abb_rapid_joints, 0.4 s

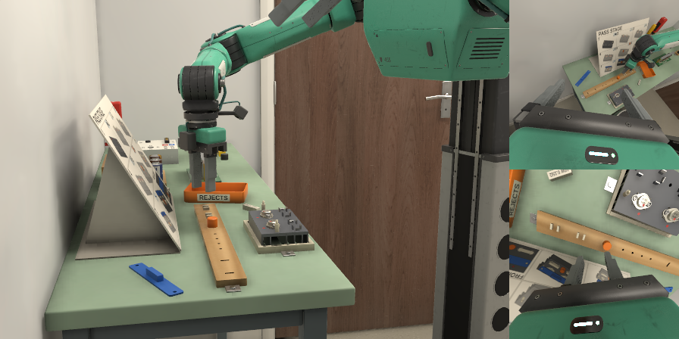R joints 67 22 -85 84 -111 84 -131, 612 -68 98, -1 0 -100, -22 98 0, 40. L joints 44 56 -17 108 -90 79 -18, 613 310 422, 45 -61 -65, -80 -60 0, 110. Torso joints 801. Base. Camera 1067 1077 388, -44 -87 -21, -89 45 -1
T_ROB_R: MoveAbsJ [66.7,22.2,-84.7,83.7,-110.7,84.2,-131.0], vmax, fine, tool0;
T_ROB_R: g_MoveTo 39.8;
T_ROB_L: MoveAbsJ [43.9,55.5,-17.5,108.4,-90.2,79.1,-17.9], vmax, fine, tool0;
T_ROB_L: g_MoveTo 110.0;
Set_torso [801.4];
Set_base [0.0,0.0,0.0];

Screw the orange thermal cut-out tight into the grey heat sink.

T_ROB_R: MoveAbsJ [64.5,17.8,-86.4,79.2,-112.9,81.3,-130.5], vmax, fine, tool0;
T_ROB_L: MoveAbsJ [44.0,55.5,-17.5,108.5,-90.2,79.1,-17.8], vmax, fine, tool0;
Set_base [-0.1,0.2,0.0];
